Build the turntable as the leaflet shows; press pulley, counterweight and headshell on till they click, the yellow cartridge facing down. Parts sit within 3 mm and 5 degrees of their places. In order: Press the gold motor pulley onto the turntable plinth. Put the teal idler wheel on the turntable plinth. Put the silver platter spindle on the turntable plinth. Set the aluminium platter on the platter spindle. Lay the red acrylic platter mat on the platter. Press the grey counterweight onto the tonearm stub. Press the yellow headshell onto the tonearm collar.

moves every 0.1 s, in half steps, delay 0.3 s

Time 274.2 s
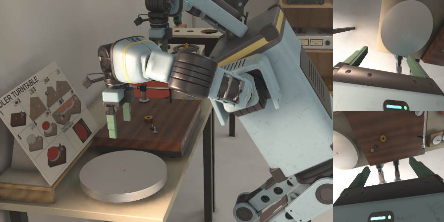C523 R489633686499600500525500597110e525593752 L461649576500600500525500597110e512590518

hold
hold
hold
hold
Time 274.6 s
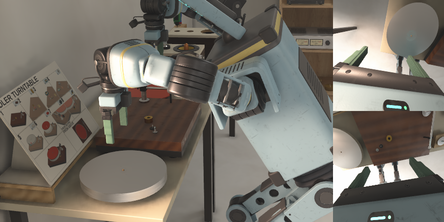C523 R486633681499600500523500597110e522593748 L459649570500600500524500597110e511590514

hold
hold
E492500
E468500
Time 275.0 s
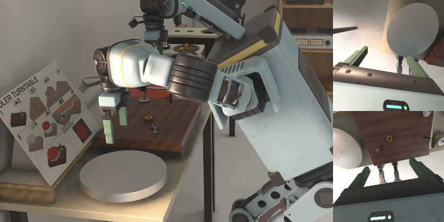C523 R486633681499600500523500597110e522593748 L460649570500600500524500597110e511590514

E435500
E406500
E392499
E398499
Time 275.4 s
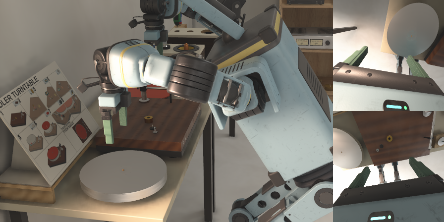C523 R486633681499600500523500597110e522593748 L459649570500600500524500597110e511590514

E423500
hold
hold
hold
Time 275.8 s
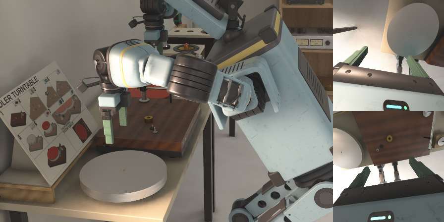C523 R486633681499600500523500597110e522593748 L459649570500600500524500597110e511590514

hold
hold
hold
hold
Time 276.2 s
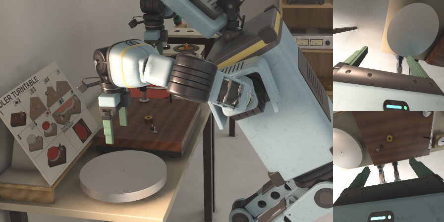C523 R486633681499600500523500597110e522593748 L459649570500600500524500597110e511590514

hold
L499500498500498500500
L500500494500496500500
L500498489501494502500
L498498484501490502500e512500493
L498498479501486502500e514500492
L497498477503484501500e517504489
L498498473503482501500e518506486
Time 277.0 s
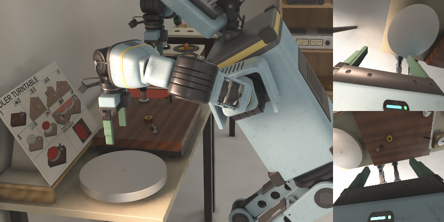C523 R486633681499600500523500597110e522593748 L459649569499600500520500598110e513591513

L498498468503478501500e520506486
L499500466503476501500e524508484
L501502465503474501500e525512481
L502504462504472500500e527514481
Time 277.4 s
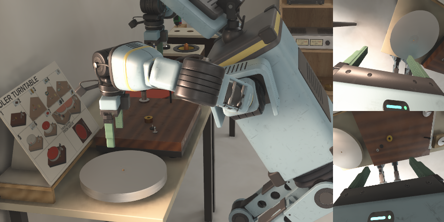C523 R486633681499600500523500597110e522593748 L459649563498600502507498600110e517592510

L502506461506470500500e527518481
L502508462506470500500e526524479
L503510464506470500500e526524479
L503512464508468499500e525524481
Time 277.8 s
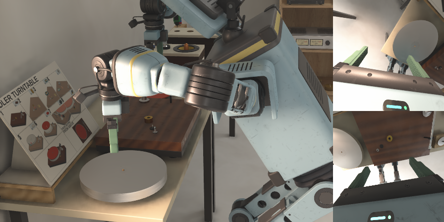C523 R486633681499600500523500597110e522594748 L459649555497600505486495599110e523595506

L503516469510466498500e523528482
L504520473510468498500e519532484
L503522475509470496500e517538483
L503524481510470494500e511540485
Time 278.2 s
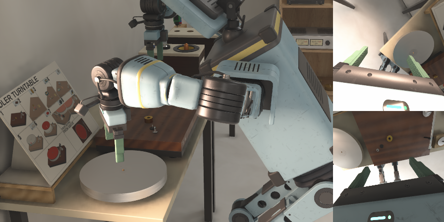C523 R486633681499600500523500597110e522593748 L460652548496599510463489592110e528601501

L501528487510470494500e506538489
L499530492510470494500e504540490
L497528499512472493500e499542492
L496528506512474491500e495542493
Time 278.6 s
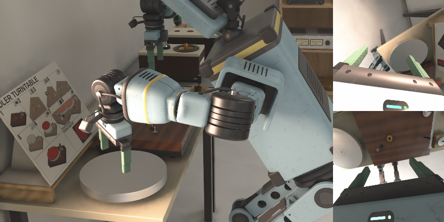C523 R486633681499600500523500597110e522593748 L460657543496598517442484580110e531610498

L496530510510476492500e490544496
L493528514510478492500e487538499
L490526519507480491500e483532500
L492526523506482489500e477530503
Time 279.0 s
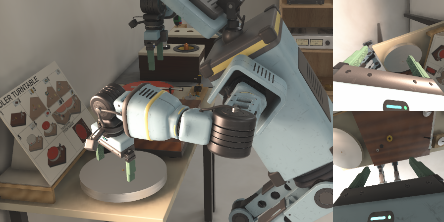C523 R486633681499600500523500597110e522593748 L460664544498597525426482564110e530619496

L489520526505482491500e475526503
L489520526503484492500
L488518529503486492500
L488514529501486491500e471520509
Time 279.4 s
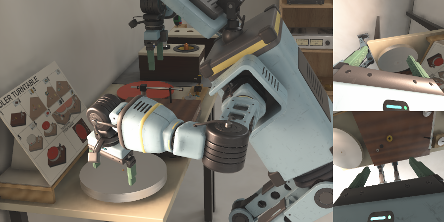C523 R486633681499600500523500597110e522593748 L458669548501595530416484552110e526626497

Re502496499 L488512529499488492500e470510512
L487510527497488493500e471504509
Re502500499 L488506529497488493500e470500512
L489504526498490494500e472498511
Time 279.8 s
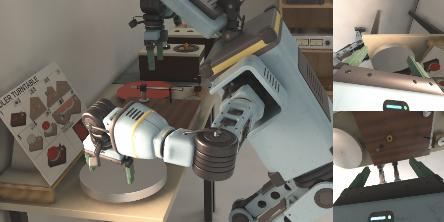C523 R486633681499600500523500597110e522593748 L455673555503595531409490541110e520630499

L489502522496490495500e476498510
L490502519494492496500e478494509
L490500517495492498500e478494511
L490500513495492498500e483492507
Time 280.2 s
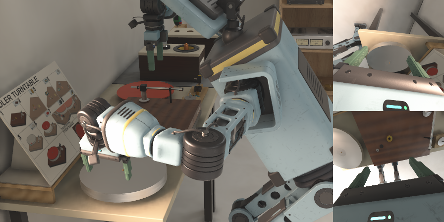C523 R486633681499600500523500597110e522593748 L452674560505596529406494534110e514630502

L491500510495492498500e484492509
L491496510495494498500e487492505
L495498509496494500500e488492507
L494498507496496500500e489492504
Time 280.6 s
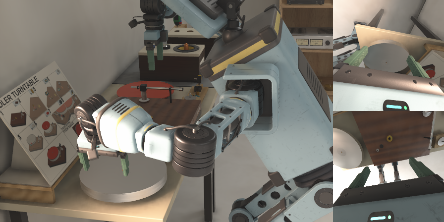C523 R486633681499600500523500597110e522593748 L450674564505597525404498529110e509628504

L495498504496496500500
L497498503
L499498503498498501500
hold
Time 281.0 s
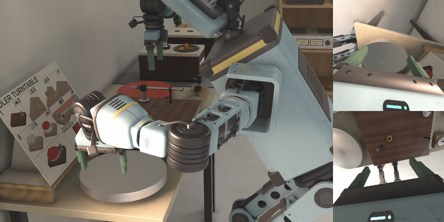C523 R486633681499600500523500597110e522593748 L449673565505598521403500525110e507627505

hold
hold
hold
R501500497497500499500
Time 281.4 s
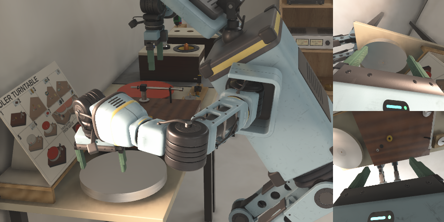C523 R486633681499600500523500597110e522593748 L448673566504598520403499523110e507627506

R506502493495502498500
R508504488491502495500
R513504484488502492500
R516502481485504489500
R518502475482506488500
R522500470479506485500
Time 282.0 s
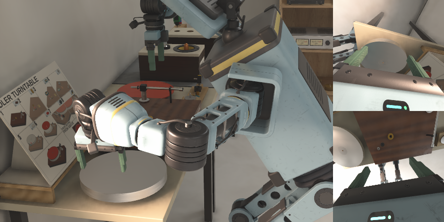C523 R488634678503600494525505597110e522594749 L448673565504598520403499523110e507627506

R527498465475508482500
R529494465472510479500
R532488461471510475500
R533480459470512473500
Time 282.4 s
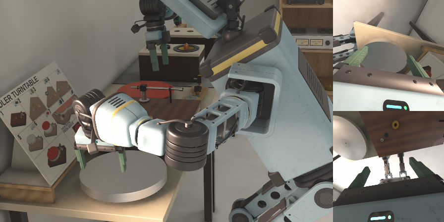C523 R492634673512597480529516594110e521599751 L448673565504598520403500523110e507627506

R532474457467514470500e501524513
R535466458464516465500e505526517
R534456461463518461500
R529448465461518457500
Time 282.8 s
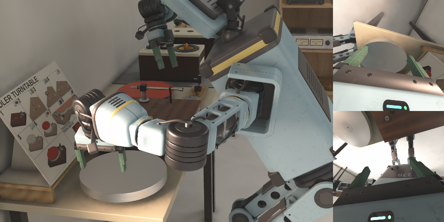C523 R499630664527586458542529586110e521604753 L448673565504598520403500523110e507626506

R524438469462520453500
R517430474463520450500
R510422481461520447500
R501416491461520440500e513538521
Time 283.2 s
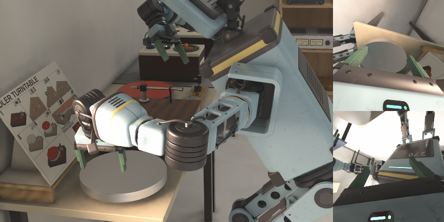C523 R506620656542560432563535570110e521612757 L448673565504598520403500523110e507627506

R488410503463520435500e514538520
R477410513464520432500
R465412525463518429500
R452416536463514424500
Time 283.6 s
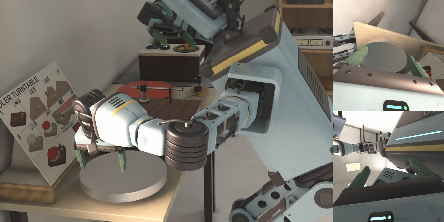C523 R507600653546512412587516547110e523621761 L448673566504598520403499523110e507626506

R439426548464512422500
R429436559465510419500e525542518
R421450566467508416500e530540520
R415468573466504415500e528542517
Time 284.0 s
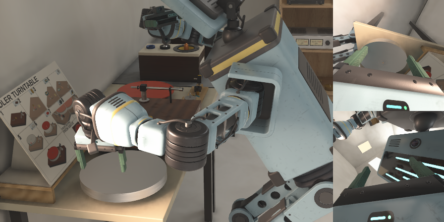C523 R499583659532471410590481538110e527631765 L448673565504598520403500523110e507626506

R410486577466500415500
R407504580465498413500
R409522579465494413500
R415540577465490413500
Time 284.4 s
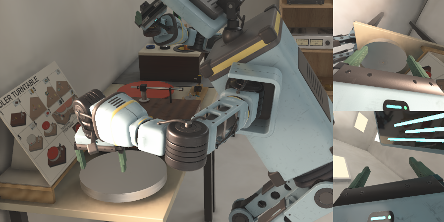C523 R481574674498439421565439545110e533640768 L448673565504598520403500523110e507627506

R423556572465488413500e538532513
R429574565467488412500e540524514
R436584551478490412500
R449582540493496417500
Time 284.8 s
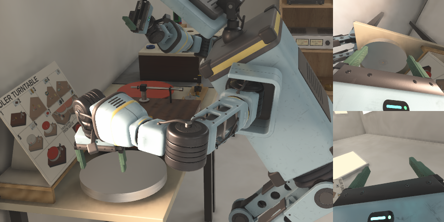C523 R459582693453437437507427568110e541647771 L448673566504598520403499523110e507626506

R464574538504504425500e536460525
R474572547507510431500e538448526
R483570565506516433500e539448521
R494572582504522434500e544454519
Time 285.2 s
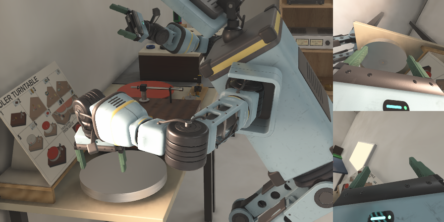C523 R449597702428466440466442574110e549643776 L448673566504598520403500523110e507626506

R505576599503528436500e550458517
R517582614502536439500e553468515
R530590624500540440500e552474512
R542594627498540441500e556484510
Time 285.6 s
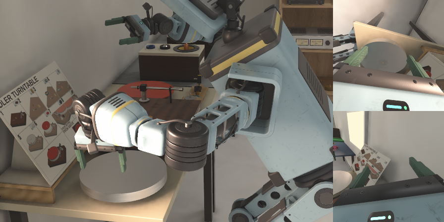C523 R446613717414509450451461578110e559633780 L448673565504598520403499523110e507626506

R554592625495540444500e552488507
R568594617496540446500e552492505
R578584609494538448500e546494503
R587572599493538451500e544494502
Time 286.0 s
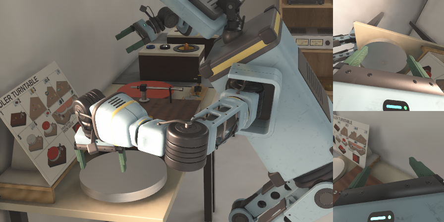C523 R453633745416548476464483592110e571629783 L448673565504598520403499523110e507626506

R594566590494536453500
R597558580494536457500
R598552568493534460500
R597544558493532462500
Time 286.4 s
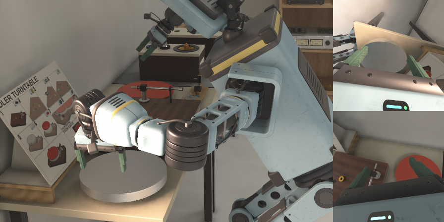C523 R471651768435576495489497599110e582628783 L448673565504598520403499523110e507626506

R594536551492530464500
R591530543493528466500
R587526534493524471500
R579520526493522473500
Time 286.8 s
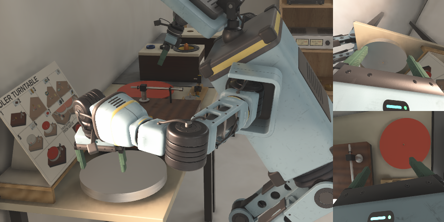C523 R495663784463593504517503598110e591628782 L448673565504598520403500523110e507626506

R571516521495522476500
R563512518496518478500e520506496 Le500498500
R555510513494516481500
R547508509496514484500
